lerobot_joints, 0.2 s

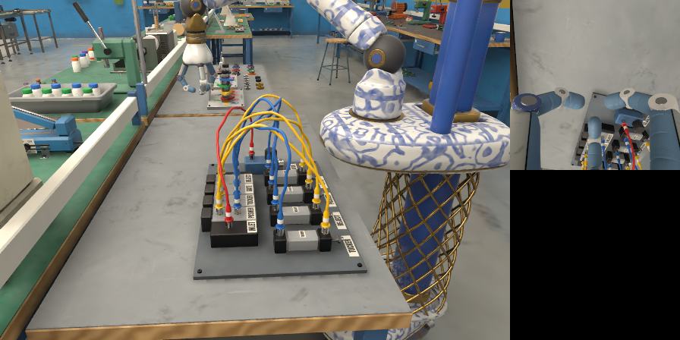R joints 43 50 57 79 -42 74 -149, 589 -95 1010, -1 0 -100, -97 25 1, 29, tips 0 -23 132, 19 11 132, -20 11 132. Torso joints 569. Base. Camera 479 1047 1309, -5 -89 -45, -100 5 -1
{"j1.pos": 43.0, "j2.pos": 50.2, "j3.pos": 57.2, "j4.pos": 79.1, "j5.pos": -42.2, "j6.pos": 73.6, "j7.pos": -148.9, "grip.pos": 21, "thumb_x.pos": 0.0, "thumb_y.pos": -23.1, "thumb_z.pos": 132.1, "index_x.pos": 19.4, "index_y.pos": 10.9, "index_z.pos": 132.4, "middle_x.pos": -19.9, "middle_y.pos": 11.2, "middle_z.pos": 132.4, "t1.pos": 568.9, "forward.pos": 0.0, "left.pos": 0.0, "turn_left.pos": 0.0}

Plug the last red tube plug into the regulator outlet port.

{"done": true}
